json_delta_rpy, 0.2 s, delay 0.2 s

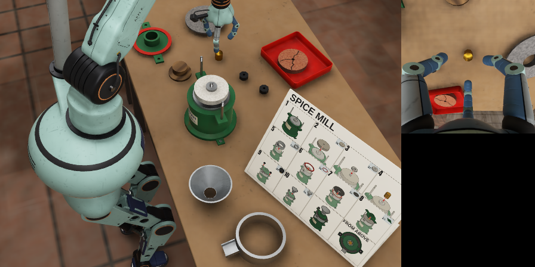R 418 246 97, 0 -1 -100, 51 86 -1, 71, tips 0 -51 147, 35 20 147, -35 20 147. Base. Camera -63 -894 1275, 20 54 -82, 94 -34 0

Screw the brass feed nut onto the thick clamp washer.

{"arm": {"position": {"x": 0.0, "y": 0.4, "z": -4.0}, "grip": 0.34, "thumb": {"thumb_x": 0.0, "thumb_y": 5.8, "thumb_z": 0.0}, "middle": {"middle_x": 2.7, "middle_y": -1.5, "middle_z": 0.1}}}
